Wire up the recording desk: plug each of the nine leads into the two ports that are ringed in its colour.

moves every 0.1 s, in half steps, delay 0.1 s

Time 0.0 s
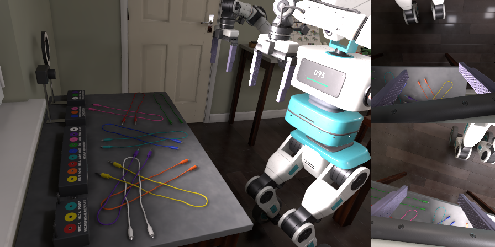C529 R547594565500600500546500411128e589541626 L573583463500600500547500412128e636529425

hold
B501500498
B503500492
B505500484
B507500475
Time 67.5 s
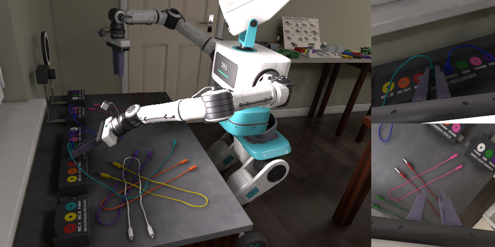C529 R427617568500600500430500572030e483553617 L413650447419557487484500599011e529581425

L502496499
L502490499
L500488500
hold
hold
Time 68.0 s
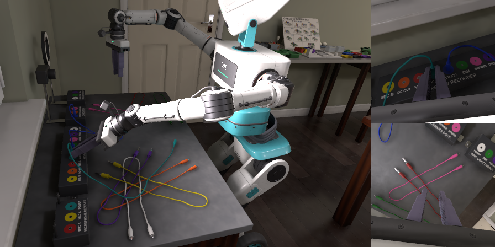C529 R426617568500600500430500572030e483553617 L413650447420558487484500599011e529580425

L502500499e500498500
L502508499e500504500
Le500504500
L502504499
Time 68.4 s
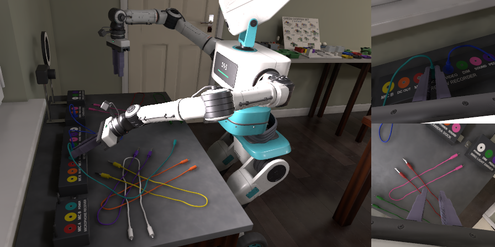C529 R427617569500600500430500572030e483553617 L413650447419557487484500599011e529581425

hold
hold
L500504500500500500510
hold
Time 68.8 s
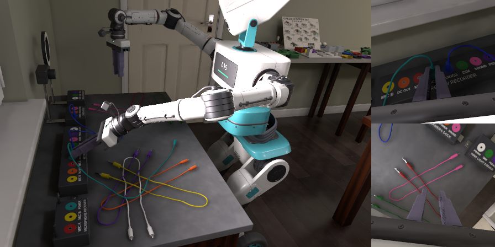C529 R427617569500600500430500572030e483553617 L413650447419557487484500599011e529581425

hold
hold
L503496501499500498500
L514484503500500494500
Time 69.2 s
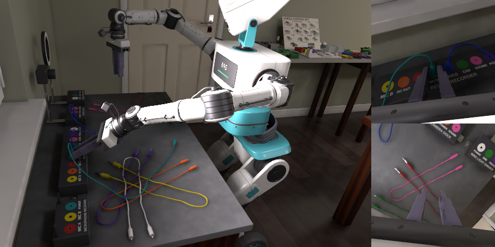C529 R427617568500600500430500572030e483553617 L414650447419557487484500599021e529580425

L527472505502500489500
L546458509504498482500
L563450515506494475500
L583448529508484463500e513420512
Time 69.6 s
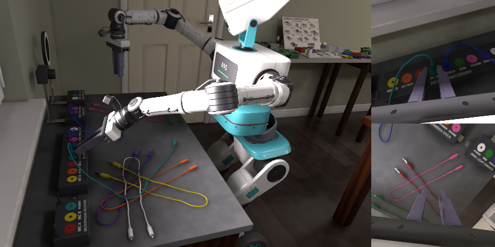C529 R427617568500600500430500572030e483553617 L421643448426566487483500599021e533569423

L599454544512474451509e502422529
L606466555515466448500e490444538
L604478557517462449500e483464540
L599488560522458449500e480482537
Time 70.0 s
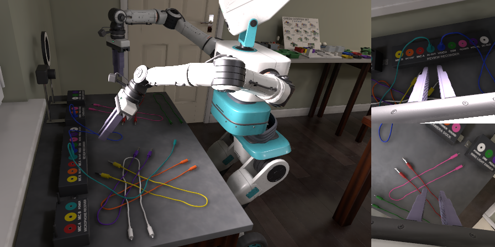C529 R427617569500600500430500572030e483553617 L443634458455588483463499593026e532556430

L595494561525456452500e481492530
L592500560529454457500
L589504561530454461500
L586510560534454464500
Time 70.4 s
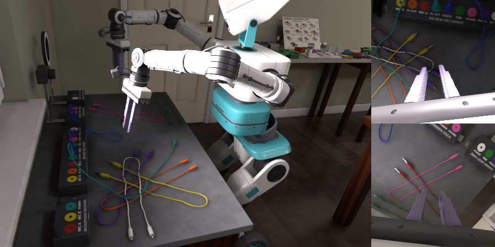C529 R427617569500600500430500572030e483553617 L463633472491599493434499575030e530556433

L586514560537452467500
L586520560538452471500
L584524561540452475500
L583532563542452480500e550536435
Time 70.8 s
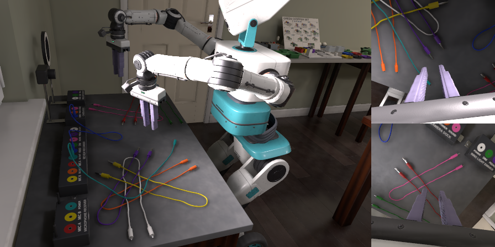C529 R427617568500600500430500572030e483553617 L482636485511597522412500547030e535562424

L582538561541452485500
L571544555536460489500
L556550543530470493500
L536546527518482496500
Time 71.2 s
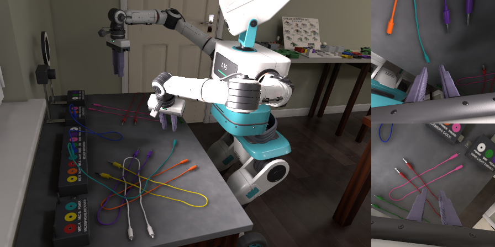C529 R427617568500600500430500572030e483553617 L499645498508585552401500516030e547571411

L517536513508492497500
L506520504
hold
hold
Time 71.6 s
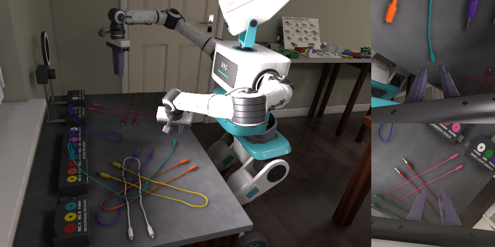C529 R427617569500600500430500572030e483553617 L502651501506582557400501510030e548574410

L497520503
L498538505
L499544503
L498540501
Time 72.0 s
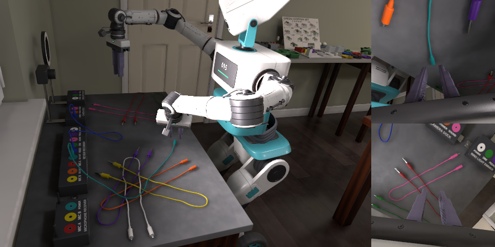C529 R427617569500600500430500572030e483553617 L502657501506582557401501510030e546577411

L498530501
L500520500
L500510500
hold
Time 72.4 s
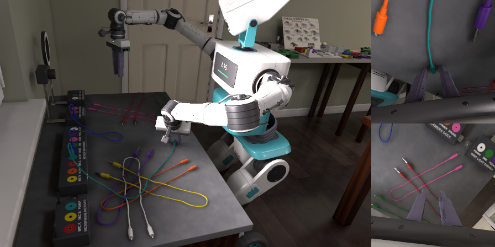C529 R427617568500600500430500572030e483553617 L502663501506582557401501510030e545580411

L500502500500498500471
hold
hold
hold
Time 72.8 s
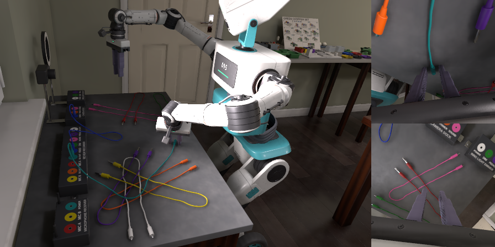C529 R427617568500600500430500572030e483553617 L502663501506582557400500509030e545580411

hold
hold
hold
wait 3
L502484499
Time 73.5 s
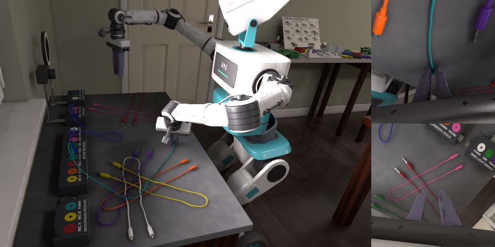C529 R427617569500600500430500572030e483553617 L502663501505582557400500509011e545580411

L499462498
L491440486496504501500
L483428470490508502500
L467426446480516503500
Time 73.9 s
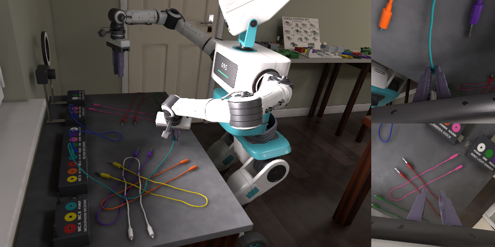C529 R427617568500600500430500572030e483553617 L500653499506583555401500511011e547573411

L453430424470524505500
L443440408462528508500e476440534
L435450398457530511500
L432460391455534517500
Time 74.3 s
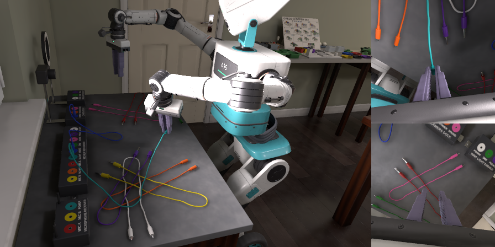C529 R427617568500600500430500572030e483553617 L490638481510594533404500529011e543562417

L431468387454536521500
L427474384454536525500
L427478382455536527500
L426484380456536531500e513480500
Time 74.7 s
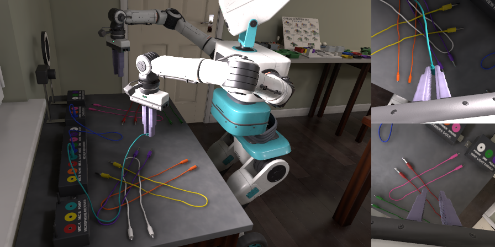C529 R427617569500600500430500572030e483553617 L475631457498600498416499554010e541556421

L426490380459536534500
L427494382462536535500
L425498383465536538500
L427504384468536540500
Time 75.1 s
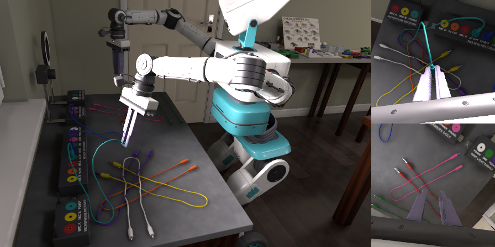C529 R427617569500600500430500572030e483553617 L459629431470592474433500574011e548556416

L431510387470536541500e546532457
L431516393475534541500e544550456
L432524397480532539500e538570458
L440534407485528533500e527570469
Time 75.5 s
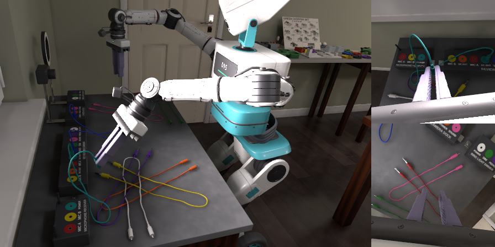C529 R427617569500600500430500572030e483553617 L444631406438572468454500589011e556566407

L450540422487522528500e513556483
L466546449492514518500
L481552471496506508500
L490546489
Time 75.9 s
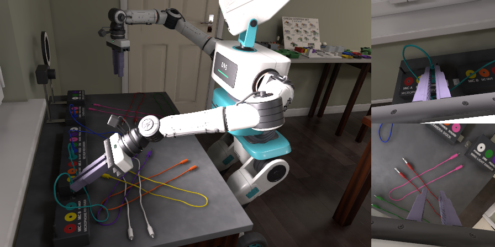C529 R427617568500600500430500572030e483553617 L434640391423558473466500594011e556576405

L497532497
L500514500
hold
hold
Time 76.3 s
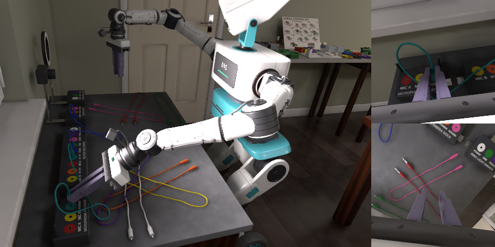C529 R427617568500600500430500572030e483553617 L433645390423558473467500594011e555579405

L500506500
L498512501
L500516500
L503518501
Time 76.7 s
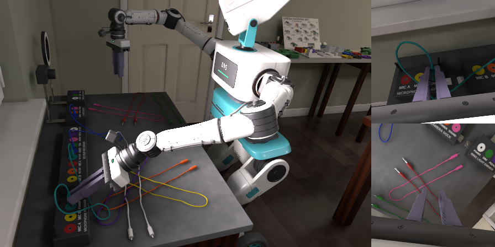C529 R427617568500600500430500572030e483553617 L433647390423558473467500594011e555580406

L503522501
L504528500
L504530500501502497500
hold
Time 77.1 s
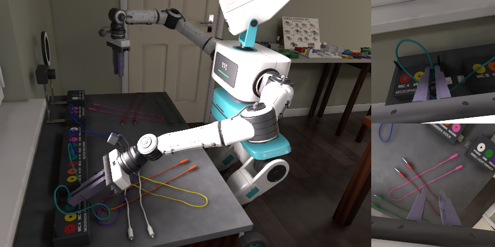C529 R427617569500600500430500572030e483553617 L433649390422556473467500594011e556583405

hold
hold
L503534501
L504548500
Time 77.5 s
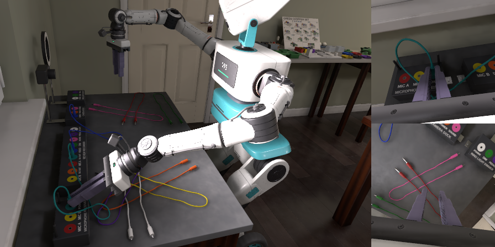C529 R427617569500600500430500572030e483553617 L433649390421555473467500594011e556584405

L505546502
L505544502
Re499500498 L504528500e488484507
L503510501
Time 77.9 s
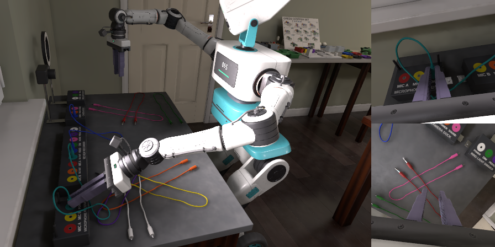C529 R427617569500600500430500572030e483553617 L433649390421554473467500595011e556584405

L501500502
L499494503
L498498501
L498504501
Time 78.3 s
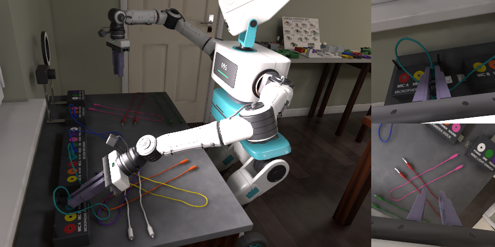C529 R427617568500600500430500572030e483553617 L433649390423557473467500594011e555581406

hold
L500506500
hold
hold
L500506500500500500511
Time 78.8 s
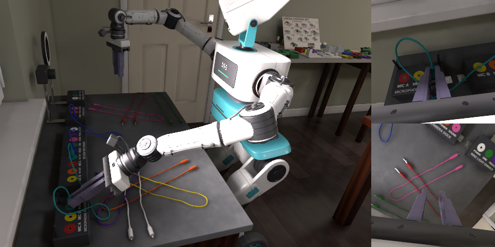C529 R427617569500600500430500572030e483553617 L433649390422557473467500595011e555582405

hold
hold
hold
hold
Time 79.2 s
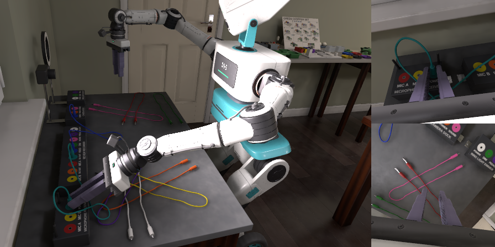C529 R427617569500600500430500572030e483553617 L433650390422557473467500595022e555582405

hold
L505494502501500497500
L515482507
L529468509502500495500
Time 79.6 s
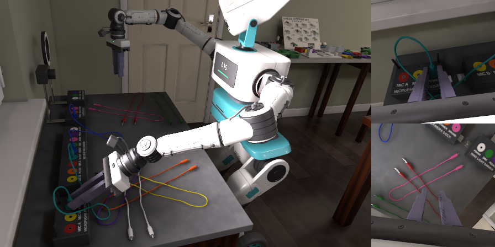C529 R426617568500600500430500572030e483553617 L434649391423558473467500595022e556581405

L542458510504498492500
L556450513505496485500
L571446512509494473500e543458490
L573456503514490463494
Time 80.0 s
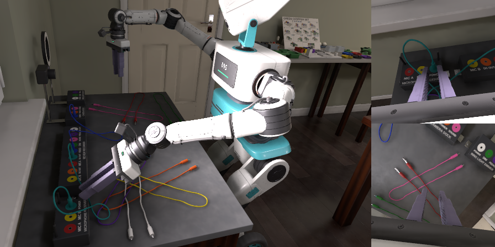C529 R427617568500600500430500572030e483553617 L445639393429565473465500594022e565572402

L566482493518486455500
L551512483521482452500
L537538474523478453500
L524554472522480460500
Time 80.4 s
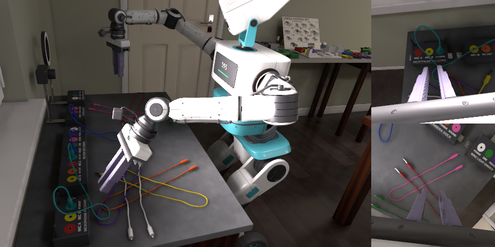C529 R427617569500600500430500572030e483553617 L458637391457588478454500589016e559568405

L515564477516484468500
L508560482509490479500
L503546490505496492500
L500526496
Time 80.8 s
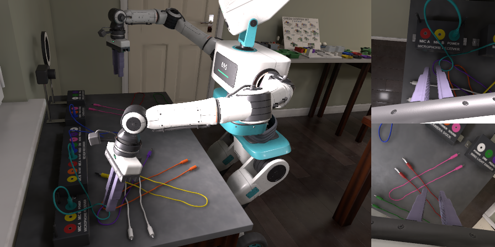C529 R426617569500600500430500572030e483553617 L461650386478597486446500584016e548574410

L499510498
hold
hold
L503510503500488500500
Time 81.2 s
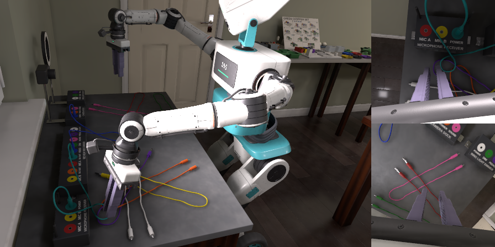C529 R427617569500600500430500572030e483553617 L461653386478597486445500584016e548574410

L507520506500474500500
L510522509500468500500
L510520511500468500500
L508526510500472500500
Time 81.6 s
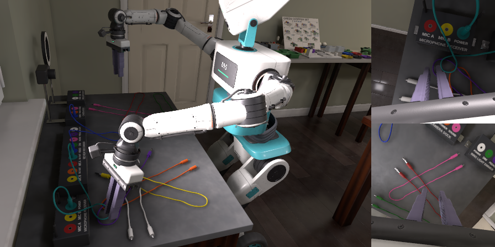C529 R427617569500600500430500572030e483553617 L463657388481597482430500572016e548575410

L505534509500480500500
L503532503
L500522500
L500510500
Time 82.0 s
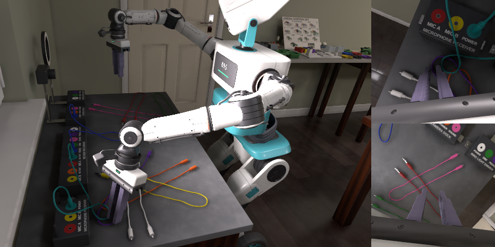C529 R427617568500600500430500572030e483553617 L464663389483597480422500563016e546577411

hold
L500502500500500500485
hold
hold
hold
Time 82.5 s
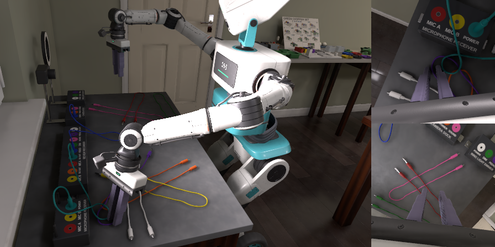C529 R427617569500600500430500572030e483553617 L463664389483596480422500563015e546577411

hold
hold
hold
hold
L500468504501500497500
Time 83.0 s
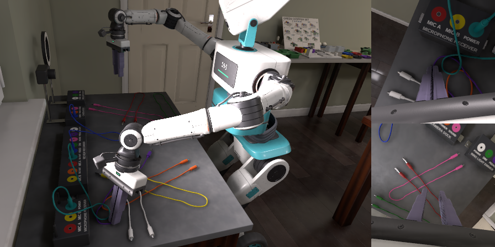C529 R427617569500600500430500572030e483553617 L464664389483597480422500563003e546577411

L504432511505500496500e503464503
L512400526508500497500
L519384540508500497500
L527376556507502502500
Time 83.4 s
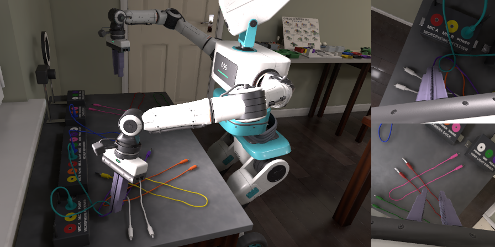C529 R427617569500600500430500572030e483553617 L465647393485597483422499563003e550567410

L534376569505502509500
L539376577504502516500
L540378579504504518500e572456488
L538386575503506520500e569464491
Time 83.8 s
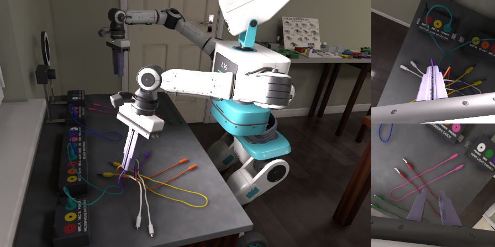C529 R427617568500600500430500572030e483553617 L473620409476596486424490564003e565556407

L534396569502506523500
L528408558500506523500
L522418547499506520500
L516430537497506516500
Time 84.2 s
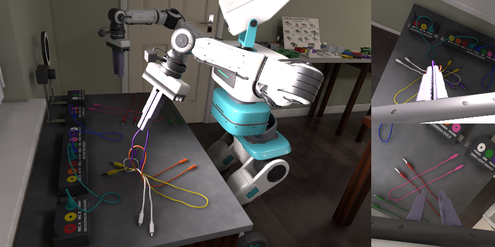C529 R427617568500600500430500572030e483553617 L480597423459590488430477568003e577553406

L512440527499504513500
L509452518500502511500
L505462513501502508500
L503470509500502506500
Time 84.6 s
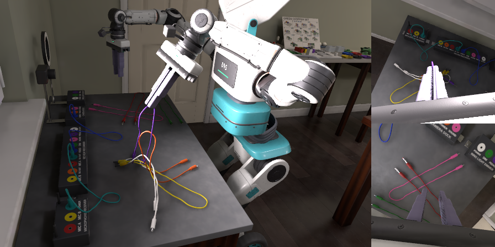C529 R427617568500600500430500572030e483553617 L482585428450586488434472570003e580551406

L503472508500502504500
L502474506499502503500e507486506
L502474506499502503500
L501474504500502504500
